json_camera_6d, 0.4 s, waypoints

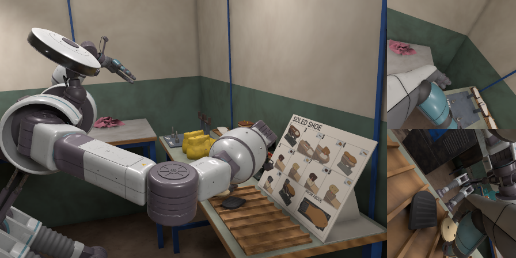R 97 215 1233, -5 74 67, -98 11 -19, 34, tips 21 21 153, 21 96 155, 9 54 82. L -342 -287 1881, 83 55 -2, 3 -9 -100, 119, tips 21 14 152, 30 -130 154, 6 -130 154. Base. Camera 531, -6 -97 -23
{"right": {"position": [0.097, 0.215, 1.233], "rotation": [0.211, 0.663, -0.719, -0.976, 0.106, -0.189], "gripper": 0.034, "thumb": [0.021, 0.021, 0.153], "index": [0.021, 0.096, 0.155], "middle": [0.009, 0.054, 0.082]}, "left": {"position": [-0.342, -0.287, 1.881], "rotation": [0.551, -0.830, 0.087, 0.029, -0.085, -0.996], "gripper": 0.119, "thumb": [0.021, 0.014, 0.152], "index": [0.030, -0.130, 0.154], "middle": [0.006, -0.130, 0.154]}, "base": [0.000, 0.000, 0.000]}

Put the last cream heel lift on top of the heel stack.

{"right": {"position": [0.107, 0.167, 1.256], "rotation": [0.009, 0.683, -0.731, -0.998, 0.054, 0.039], "gripper": 0.019, "thumb": [0.022, 0.033, 0.152], "index": [0.023, 0.084, 0.154], "middle": [0.009, 0.056, 0.078]}, "left": {"position": [-0.342, -0.287, 1.881], "rotation": [0.550, -0.830, 0.086, 0.028, -0.085, -0.996], "gripper": 0.119, "thumb": [0.021, 0.014, 0.152], "index": [0.030, -0.130, 0.154], "middle": [0.006, -0.130, 0.154]}, "base": [0.000, 0.000, 0.000]}
